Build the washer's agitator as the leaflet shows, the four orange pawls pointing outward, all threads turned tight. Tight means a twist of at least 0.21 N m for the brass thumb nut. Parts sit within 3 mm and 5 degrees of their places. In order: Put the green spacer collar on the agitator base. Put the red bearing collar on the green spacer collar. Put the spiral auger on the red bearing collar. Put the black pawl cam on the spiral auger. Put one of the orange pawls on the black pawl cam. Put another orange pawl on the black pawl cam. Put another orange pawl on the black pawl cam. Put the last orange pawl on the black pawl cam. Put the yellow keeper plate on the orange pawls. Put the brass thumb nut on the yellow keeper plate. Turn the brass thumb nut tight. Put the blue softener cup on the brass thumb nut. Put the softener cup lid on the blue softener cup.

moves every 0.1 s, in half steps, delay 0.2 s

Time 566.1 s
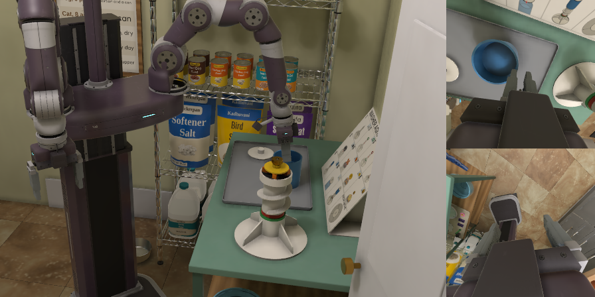C527 R408674531500600499417500445094e397556563 L563708646517599499499499400018e528587647

hold
L510506510
L522518518500498500500
L516532514500496500500
L506538504
L498530500
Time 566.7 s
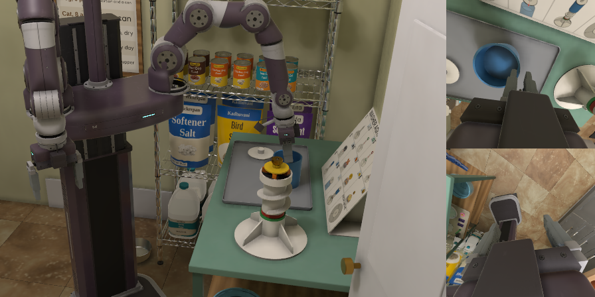C527 R408674531500600499417500445094e397556563 L565710648517599499500499400018e530589648

L496518500
L496508500
L498504500
hold
hold
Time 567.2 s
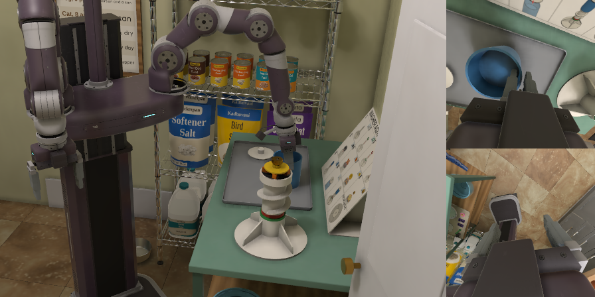C527 R408674531500600499417500445094e397556563 L566717649517599500501499400018e532596648

L498498502500500500482
hold
hold
hold
L496494500
